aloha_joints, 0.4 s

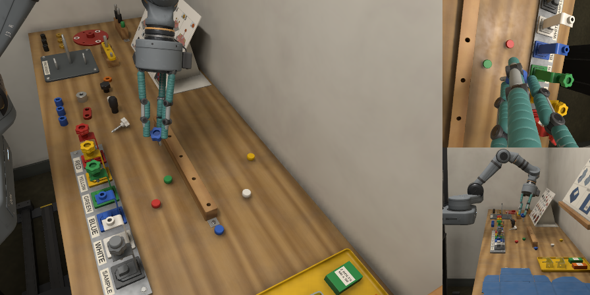R joints -54 50 31 93 -49 89 22, 467 38 178, -26 -40 -88, -49 -73 47, 31. Torso joints 786. Base. Camera 318 -529 672, 36 63 -69, 89 -46 4
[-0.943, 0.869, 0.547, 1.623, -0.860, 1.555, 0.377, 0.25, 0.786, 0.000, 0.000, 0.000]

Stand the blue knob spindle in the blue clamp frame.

[-1.096, 1.030, 0.457, 1.929, -1.060, 1.570, 0.516, 0.00, 0.786, 0.000, 0.000, 0.000]
